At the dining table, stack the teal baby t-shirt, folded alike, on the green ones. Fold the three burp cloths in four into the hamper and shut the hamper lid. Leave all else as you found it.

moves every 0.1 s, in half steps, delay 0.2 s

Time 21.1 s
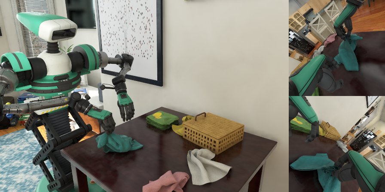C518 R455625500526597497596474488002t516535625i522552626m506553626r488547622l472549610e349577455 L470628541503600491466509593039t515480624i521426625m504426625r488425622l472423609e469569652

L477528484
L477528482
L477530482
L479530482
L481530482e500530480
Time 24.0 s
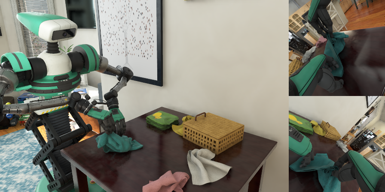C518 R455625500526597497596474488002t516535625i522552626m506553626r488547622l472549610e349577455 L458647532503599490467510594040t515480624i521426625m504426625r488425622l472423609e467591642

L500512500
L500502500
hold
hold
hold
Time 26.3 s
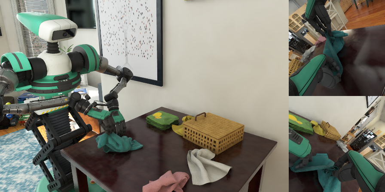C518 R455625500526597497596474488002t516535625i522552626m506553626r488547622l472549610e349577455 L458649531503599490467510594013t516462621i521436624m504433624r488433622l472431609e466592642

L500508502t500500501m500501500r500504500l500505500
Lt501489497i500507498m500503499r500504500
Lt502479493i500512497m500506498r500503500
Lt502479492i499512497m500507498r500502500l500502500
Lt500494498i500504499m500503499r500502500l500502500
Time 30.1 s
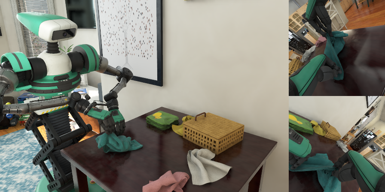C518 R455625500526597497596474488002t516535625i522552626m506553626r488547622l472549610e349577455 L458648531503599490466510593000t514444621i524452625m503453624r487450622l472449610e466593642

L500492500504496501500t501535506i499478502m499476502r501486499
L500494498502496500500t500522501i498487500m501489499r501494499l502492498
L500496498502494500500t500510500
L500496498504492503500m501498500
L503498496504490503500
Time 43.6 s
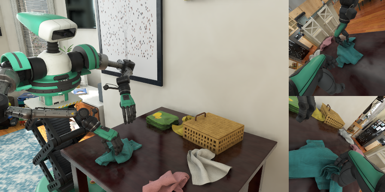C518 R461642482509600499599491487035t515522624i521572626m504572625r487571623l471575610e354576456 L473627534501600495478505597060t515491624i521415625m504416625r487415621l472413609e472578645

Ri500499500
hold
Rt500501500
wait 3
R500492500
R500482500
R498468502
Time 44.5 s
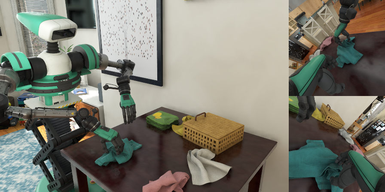C518 R461642482509600499599491487045t515517624i521577625m504577625r487577622l472580609e354576456 L473627534501600495478505597060t515491624i521415625m504416625r487415621l472413609e472578645

R494460501
R492456501
R492456499
R490460498500504500500
R485462495500508502500
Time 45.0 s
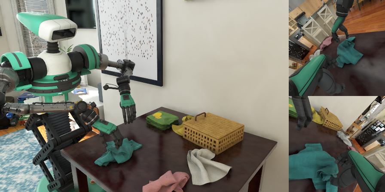C518 R460633482509600499599491487045t515517624i521577625m504577625r487577622l472580609e352573455 L473627534501600495478505597060t515491624i521415625m504416625r487415621l472413609e472578645

R479462492500510502500
R477464490500510500500e479474492
R479474490500508500500
R483484493
R491492496500502500500
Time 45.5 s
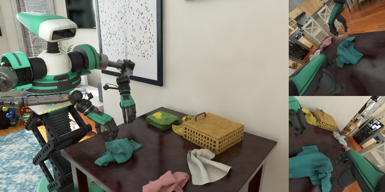C518 R455622480509600498598491481045t515517624i521577625m504577625r487577622l472580609e348568453 L473627534501600495478505597060t515491624i521415625m504416625r487415621l472413609e472578645

hold
hold
hold
R500502498 L493504493500498500500t500494500i500505500m500505500r500505500l500505500
R501502494500498500500 L487504483500494500500
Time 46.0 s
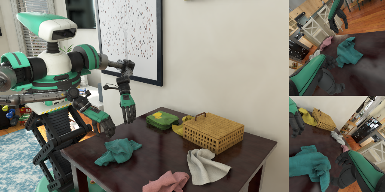C518 R453619479509600498597491478045t515517624i521577625m504577625r487577622l472580609e346566452 L473627534501600495478505597060t515491624i521415625m504416625r487415621l472413609e472578645

R501502492500496500500 L482506474500490500500i500505500m500505500r500505500l500504500
R500502490 L479508468500488500500t501491500i499504500m500502500r500502500l500502500
R499500486500496500500 L476510463500486500500t500499500i500502500
R499500484500496500500 L474512463500486500500t500494500i500504500m500503500
R497500483500494500500 L474514463500484500500t500503500i500499500m500501500
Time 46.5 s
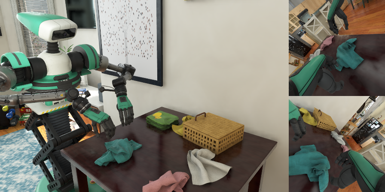C518 R453619477509600498598491481045t515517624i521577625m504577625r487577622l472580609e345566452 L469628528501600495470505595045t515482624i521422625m504421625r487421621l472419609e472585640

R497498483 L476518463500484500500i500499500
R495498481500496500500 L476520465500484500500m500499500
R495500481500494500500 L475522467500486500500m500499500
R493500481500494500500 L477522468500488500500
R493498481500494500500 L477524469500490500500
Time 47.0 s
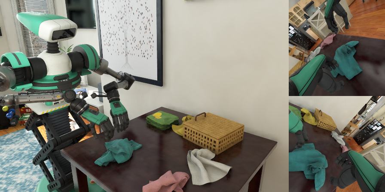C518 R453618472509600498598491485045t515517624i521577625m504577625r487577622l472580609e343565452 L463632519502600495458505590047t515484624i521422625m504422625r487421621l472419609e470598626

R492498478500492500500 L479528472
R490498478500492502500 L480532474500498500500
R490498478500492500500 L482532476e492512474
R492498478500494500500 L485530479e494510479
R491498482500496500500 L487526483e495510485
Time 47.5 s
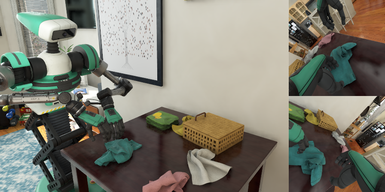C518 R450617466508600499599492492045t515517624i521577625m504577625r487577622l472580609e339564452 L457639510502600496451504587047t515484624i521422625m504422625r487421621l472419609e466606616

R494500489500496500500 L492522490
R497500495 L495512495
R498500498
hold
hold
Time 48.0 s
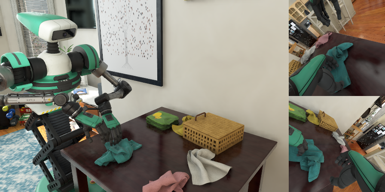C518 R449617462508600499600492496045t515517624i521577625m504577625r487577622l472580609e337564452 L454644507502600496451505587047t515484624i521422625m504422625r487421621l472419609e464609613

hold
hold
hold
L502502500
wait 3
L500504500
L500508500
L500512500
L500512500
L500512502
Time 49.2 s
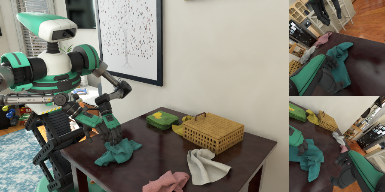C518 R449617462508600499600492496045t515517624i521577625m504577625r487577622l472580609e337563452 L455645507502600496451505587047t515484624i521422625m504422625r487421621l472419609e464609613

L498512502
L500512500
L500512500
L500512500
L500512500
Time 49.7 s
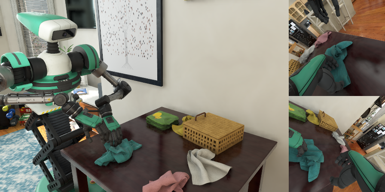C518 R449617462508600499600492496045t515517624i521577625m504577625r487577622l472580609e337563452 L455648507502600496451505587047t515484624i521422625m504422625r487421621l472419609e464609613

L500512500
L500502500t500500501
hold
hold
hold
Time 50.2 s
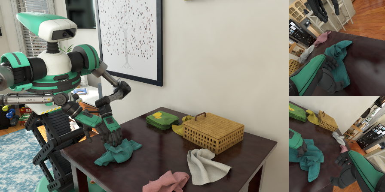C518 R449617462508600499600492496045t515517624i521577625m504577625r487577622l472580609e337563452 L455648507502600496451504587048t515484624i521422625m504422625r487421621l472419609e463610613

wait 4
L500508500
hold
L500510502
Lt500500499
hold
Lt500501500
hold
hold
Lt500498500i500502500m500503500r500503500l500502500
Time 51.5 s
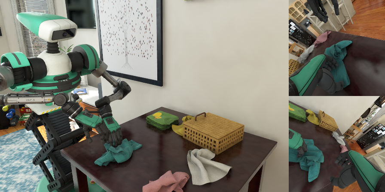C518 R448617462508600499600492496045t515517624i521577625m504577625r487577622l472580609e337563452 L455649507502600496451504587048t515484624i521422625m504422625r487421621l472419609e463610613

L500510500t501489499i500505500r500506500l500506500
Lt502478496i500511499m500505499
Lt503472494i499514498m500507499r500505500l500505500
Lt502480495i499512498m500508499r500505500l500505500
L500508500t500493499m500507500r500507500l500507500
L500508502t499503502i500502500r500507500l500507500
L500508502t499507503r500506500l500506500
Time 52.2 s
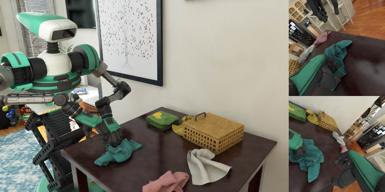C518 R449617462508600499600492496045t515517624i521577625m504577625r487577622l472580609e337564452 L455649507502600496451505587015t517461620i521435624m504429624r487428621l472426609e463610613

L500510502t499507503i501499501r500505500l500504500
Lt499507502i501498501l500503500
L500512502t499506502
Lt500506502r500501500l500502500
Lt500506502m500500501
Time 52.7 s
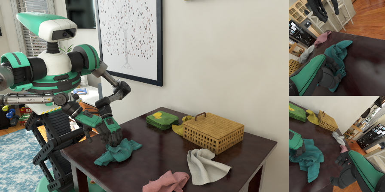C518 R449617462508600499600492496045t515517624i521577625m504577625r487577622l472580609e337563452 L455649507503600495451506587011t516463622i521438624m504434624r487437622l472435609e463610613

Lt500508502i500496501m500499501r500498500l500498500
Lt499511502i500494501m500497501r500493500l500493500
L497512504t499513502i500493501m500495501r500491500l501491500
Lt500513502i500493501m500495501l500493500
L500512502t500512502i500495501m500496501
Lt500506502i500498500m500499500r500503500l500502500
L500512502t501498501i500503500m500501500r500506500l500506500
